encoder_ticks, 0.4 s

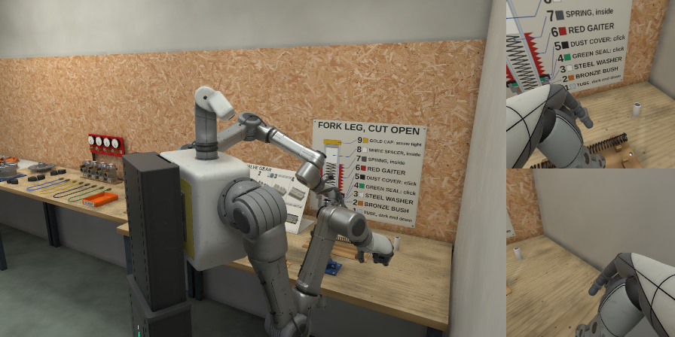R joints 12 -1 -3 144 -6 -109 48, 503 -239 173, 29 41 -87, 82 -57 0, 30, tips 13 19 134, 17 83 135, 7 47 80, -11 44 72. L joints 95 51 -99 101 -131 53 -50, 693 83 187, 23 -44 -86, -88 -47 0, 27, tips 14 -21 134, 17 -81 135, 6 -47 80, -11 -43 71. Torso joints 694. Base. Camera -356 -910 741, 51 82 -26, 85 -53 0
2180,2039,2012,3691,1979,805,2589,30,13,19,134,17,83,135,7,47,80,-11,44,72,3133,2625,925,3198,559,2651,1483,27,14,-21,134,17,-81,135,6,-47,80,-11,-43,71,694,0,0,2048

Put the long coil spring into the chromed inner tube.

2181,2039,2012,3691,1979,805,2589,30,13,19,134,17,83,135,7,47,80,-11,44,72,3075,2561,923,3080,528,2593,1466,27,14,-21,134,17,-81,135,6,-47,80,-11,-43,71,693,0,0,2048
